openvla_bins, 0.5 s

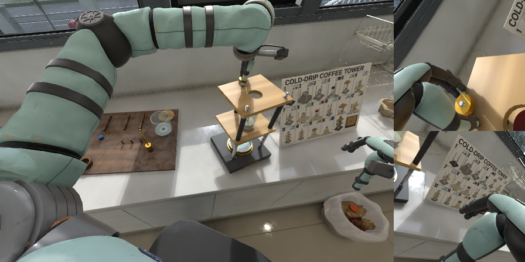R 354 78 344, 4 64 77, 38 -72 58, 81, tips 13 -10 103, 18 89 104, 3 90 105. L 155 -172 499, 5 64 77, -24 75 -61, 40, tips 13 -14 105, 20 -66 106, 5 -66 106. Base. Head 22 45. Camera 1383, -4 -64 -77

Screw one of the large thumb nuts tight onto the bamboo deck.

128 128 128 128 128 128 255 128 128 128 128 128 128 128 128 128 128 127 130 128 128 128 110 128 124 128 128 131 128 128 130 128 128 128 128 128 128
